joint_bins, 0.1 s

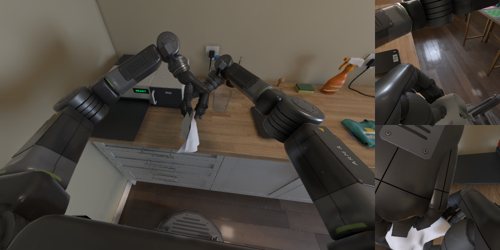R joints 80 1 -77 36 128 -97 -33, 454 44 1076, -73 0 -68, 6 100 -6, 44, tips 15 17 124, 21 76 125, 4 76 126, -13 77 122, -28 79 109. L joints 76 24 -62 79 119 -94 -18, 396 33 1142, -58 1 -81, -3 100 3, 0, tips 14 -37 124, 23 -51 125, 4 -51 126, -12 -47 121, -28 -49 109. Torso joints 390. Base. Head 8 50. Camera 70 12 1478, 63 9 -77, 14 -99 0

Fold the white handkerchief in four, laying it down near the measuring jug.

128 128 128 128 128 128 128 117 128 128 128 128 128 128 128 128 128 128 128 128 128 128 128 128 128 128 128 128 128 128 0 128 128 128 128 128 128 128 128 128 128 128 128 128 128 128 128 128 128 128 128 128
